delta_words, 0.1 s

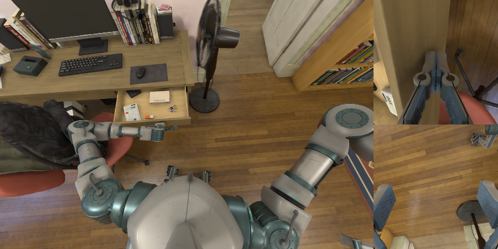R 509 502 -158, 0 100 0, -99 0 14, 96. L -163 839 356, -5 82 57, 6 57 -82, 0. Base. Camera 877, 0 92 40, 100 0 0

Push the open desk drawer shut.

R right 0 L left 4 up 2 away 49 tipaway 1 open 1 B500500500
